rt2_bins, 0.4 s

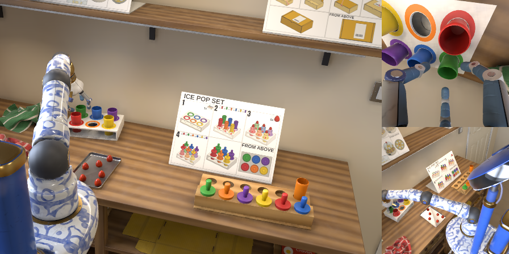R 736 252 109, 35 -11 -93, 22 98 -4, 68, tips 0 -42 146, 37 21 146, -36 20 146. Base. Camera -799 -556 957, 86 17 -48, 23 -97 8

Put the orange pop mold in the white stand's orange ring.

0 106 78 153 126 130 128 132 128 128 128 128 128 128 128 128 128 128 128 128
